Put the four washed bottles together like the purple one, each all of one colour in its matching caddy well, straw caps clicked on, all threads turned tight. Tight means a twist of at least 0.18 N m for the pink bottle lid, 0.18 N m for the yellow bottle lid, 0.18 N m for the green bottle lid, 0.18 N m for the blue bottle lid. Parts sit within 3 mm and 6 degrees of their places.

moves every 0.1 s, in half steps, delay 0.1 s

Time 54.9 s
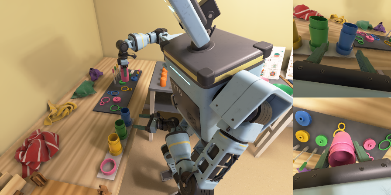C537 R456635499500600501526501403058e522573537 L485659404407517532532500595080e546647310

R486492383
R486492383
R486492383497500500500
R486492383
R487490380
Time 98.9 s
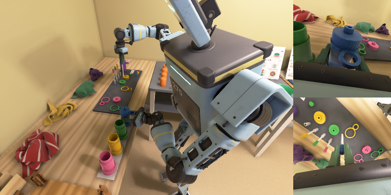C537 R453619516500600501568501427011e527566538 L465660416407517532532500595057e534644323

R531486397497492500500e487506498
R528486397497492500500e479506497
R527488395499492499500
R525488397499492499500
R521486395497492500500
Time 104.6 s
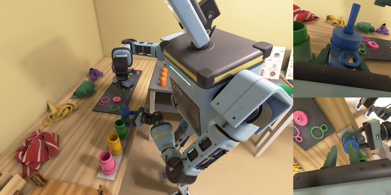C537 R465633430500600500586500450028e469582504 L465660416407518532532500595057e534644323

R494516605
R493518603501500499508
R493520603
R492520604
R493520603
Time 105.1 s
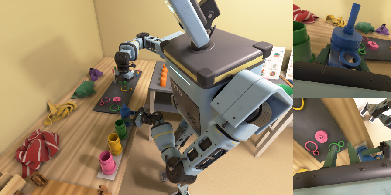C537 R463638462501600500586499450035e498577529 L465660416407518532532500595057e534644323

R494520605
R496520606
R499520603e577480522
R502520603e571486517
R502520603
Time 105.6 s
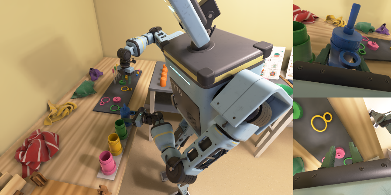C537 R462644491501600500586499450036e521570537 L465660416407518532532500595057e534644323

R504522604
R509520602501500501500
R513520604
R516520604e538492501
R517520603e533498500
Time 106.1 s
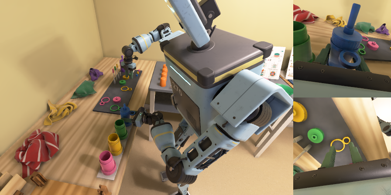C537 R465649517500600500586500450036e532566538 L465660416407518532532500595057e534644323

R519520602e527498500
R521520602e521498500
R524520602e516500499
R526520601e508506500
R526520601
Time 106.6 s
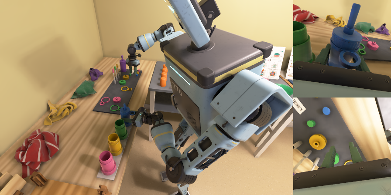C537 R471655546500600500586500450036e539565538 L465660416407517532532500595057e534644323

R525518593
R522514575
R514510552
R507506529
hold
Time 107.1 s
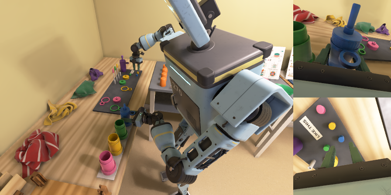C537 R476659566500600500586500450036e538568538 L465660416407518532532500595057e534644323

hold
hold
R500500500
R500508500
R500526500
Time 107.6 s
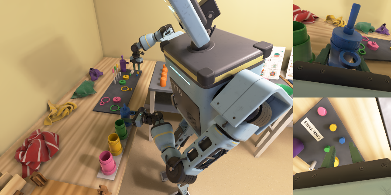C537 R476659566500600500586500450036e538568539 L465660416407518532532500595057e534644323

R497542500
R497552500
R500550500
R503538500
R501524501
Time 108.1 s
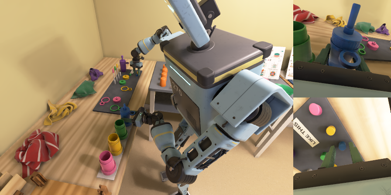C537 R476671566500600500586500450036e533571539 L465660416407518532532500595057e534644323

hold
hold
R501500499500500500473
R501500499
hold
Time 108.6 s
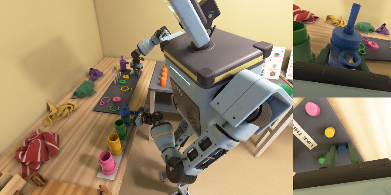C537 R476673566500600500586500450025e531572539 L465660416407518532532500595057e534644323

hold
hold
hold
R497486497e511502501
R496472490
R493464466
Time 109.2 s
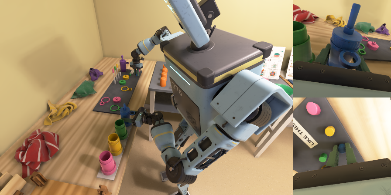C537 R476671566500600500586500450019e532572539 L465660416407518532532500595057e534644323

R491462439
R482462417
R481464404
R480466400
R479468398e500498500
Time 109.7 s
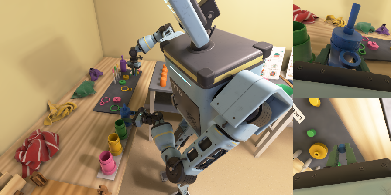C537 R472660546500600501586500450019e537566538 L465660416407517532532500595057e534644323

R479470398
R479472398
R481474398
R480472400
R480472400
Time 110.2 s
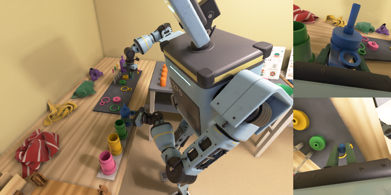C537 R466652517500600501586500450019e534566538 L465660416407517532532500595057e534644323

R481472398e455520498
R484474399
R486472397
R490472396
R491472398
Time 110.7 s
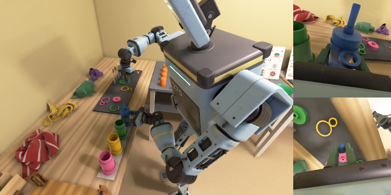C537 R461644486500600500586500450019e516571536 L465660416407517532532500595057e534644323

R494472398
R497472398
R501472397
R503472395
R507474397e411514446
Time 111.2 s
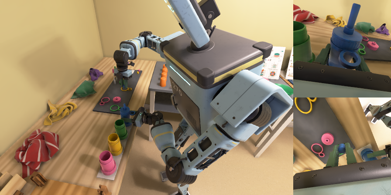C537 R461636460500600500586500450019e498576529 L465660416407518532532500595057e534644323

R510474397e410508436
R512472400
R515474400
R514476399
R512480403
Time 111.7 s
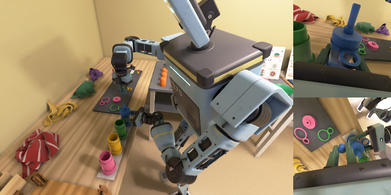C537 R464629432500600501586500450019e474580510 L465660416407517532532500595057e534645323

R510486418
R509494441
R504506469e485498471
R502514490
hold
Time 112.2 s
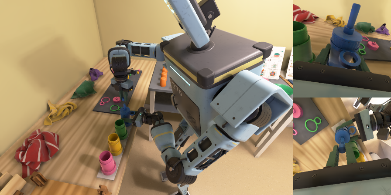C537 R466628415500600500586500450019e461580491 L465660416407517532532500595057e534644323

R500504500
hold
hold
R500510500
R501520501
R501522501
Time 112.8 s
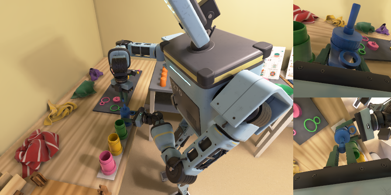C537 R466630415500600500586500450019e462582491 L465660416407518532532500595057e534644323

R500518500
R501514499
R499510499
R500512500
R500516500
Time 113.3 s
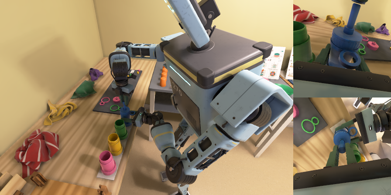C537 R466634415500600500586500450019e462584491 L465660416407518532532500595057e534644323

R500520500
R500522500
R500520500
R501520501
R501520501
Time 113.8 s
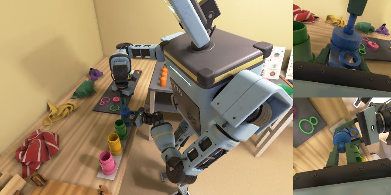C537 R466638415500600500586500450019e462586491 L465660416407517532532500595057e534644323

R501518501
R501510501
R501500501
R501492501
R501484501
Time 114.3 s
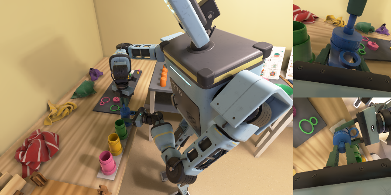C537 R466637415500600500586500450019e462586491 L465660416407517532532500595057e534645323

R500486500
hold
hold
hold
R500508500 L500500500500500500523
R500514500 L501500499
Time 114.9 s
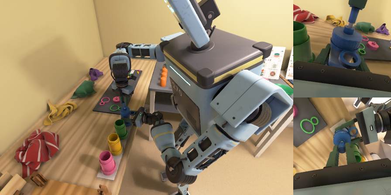C537 R466635415500600500586500450019e462585491 L465660416407517532532500595057e534644323

R500510500 L514500495
R501504501500500500517 L533502489
L556502482
R500498500 L569500475
R500486500 L567500464
